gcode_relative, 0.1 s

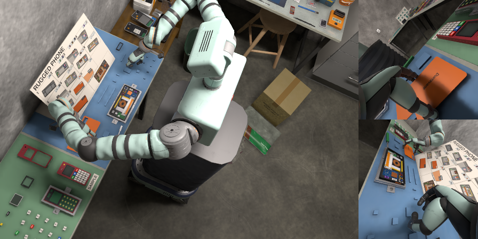R 376 -164 863, 0 0 -100, 64 77 0, 9, tips 14 24 91, 15 56 92, 5 36 62. L 434 242 813, 0 0 -100, 100 0 0, 78, tips 15 5 104, 18 -85 105, 3 -85 106. Base. Camera 80 625 2297, -1 -40 -92, -91 -38 17

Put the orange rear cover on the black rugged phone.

T1 G91 G1 X0.0 Y0.0 Z0.0 A0.0 B0.0 C0.0 S9.5
T2 G91 G1 X0.2 Y-0.2 Z3.6 A0.0 B0.0 C0.0 S63.1
